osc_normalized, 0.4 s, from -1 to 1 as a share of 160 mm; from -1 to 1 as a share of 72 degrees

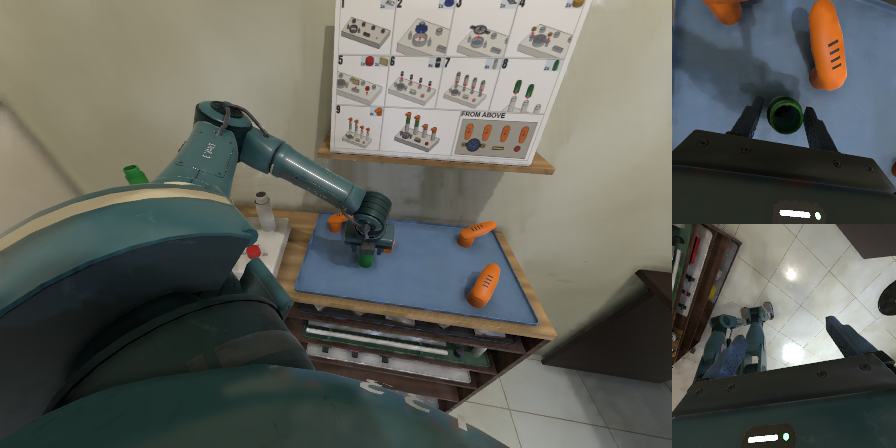R 282 -361 257, 0 0 -100, 0 -100 0, 110. L 432 341 60, 30 25 -92, 64 -77 0, 56. Base. Head 49 41. Camera 84 64 533, 49 57 -66, 76 -65 0

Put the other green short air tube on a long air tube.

[0.000, 0.000, 0.000, 0.000, 0.000, 0.000, -1.00, 0.000, 0.000, 0.000, 0.000, 0.000, 0.000, 0.44, 0.000, 0.000, 0.000, 0.000, 0.000]
